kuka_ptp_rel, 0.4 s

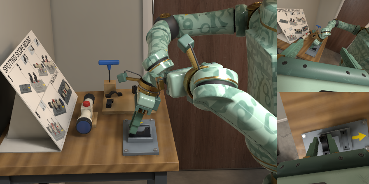R joints 92 14 -97 100 -147 98 60, 498 -6 54, 35 1 -94, -1 -100 -1, 28. L joints 20 63 18 113 -68 90 -67, 397 285 326, 19 -96 -18, -97 -21 10, 110. Torso joints 320. Base. Camera 510 1241 666, -2 -93 -37, -100 3 -1

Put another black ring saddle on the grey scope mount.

R: PTP_REL {A1 5.15, A2 6.12, A3 2.80, A4 5.19, A5 4.23, A6 6.10, A7 1.09}
L: PTP_REL {A1 0.06, A2 0.01, A3 -0.07, A4 0.03, A5 0.00, A6 -0.06, A7 0.06}
